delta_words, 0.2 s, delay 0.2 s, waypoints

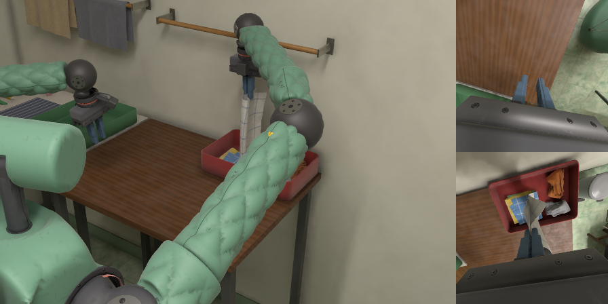R 74 627 1508, 3 100 -2, 83 -4 -56, 2. L -376 721 1392, 10 98 14, -55 18 -82, 20. Camera 903, 1 48 88, 100 -2 0

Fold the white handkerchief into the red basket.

R left 22 down 11 away 15 tipnear 1 tipright 2 open 1 L right 1 down 1
